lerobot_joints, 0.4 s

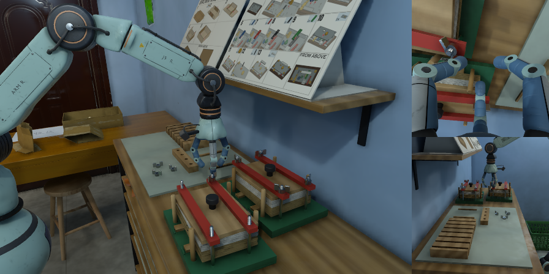R joints 31 33 80 4 60 -85, 479 -289 131, -1 0 -100, 61 79 -1, 46, tips 0 -31 147, 27 15 146, -26 15 146. Torso joints 268. Base. Camera -61 -865 513, 63 69 -35, 73 -68 -4
{"j1.pos": 30.7, "j2.pos": 32.8, "j3.pos": 80.5, "j4.pos": 4.4, "j5.pos": 60.3, "j6.pos": -85.3, "grip.pos": 32, "thumb_x.pos": 0.0, "thumb_y.pos": -30.9, "thumb_z.pos": 146.6, "index_x.pos": 27.1, "index_y.pos": 15.5, "index_z.pos": 146.3, "middle_x.pos": -26.5, "middle_y.pos": 15.1, "middle_z.pos": 146.4, "t1.pos": 267.7, "forward.pos": 0.0, "left.pos": 0.0, "turn_left.pos": 0.0}

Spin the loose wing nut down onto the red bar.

{"j1.pos": 34.2, "j2.pos": 34.5, "j3.pos": 77.8, "j4.pos": 5.3, "j5.pos": 61.4, "j6.pos": -83.8, "grip.pos": 31, "thumb_x.pos": 0.0, "thumb_y.pos": -29.4, "thumb_z.pos": 146.3, "index_x.pos": 27.0, "index_y.pos": 15.3, "index_z.pos": 146.3, "middle_x.pos": -26.5, "middle_y.pos": 15.2, "middle_z.pos": 146.3, "t1.pos": 267.7, "forward.pos": 0.1, "left.pos": -0.1, "turn_left.pos": 0.0}
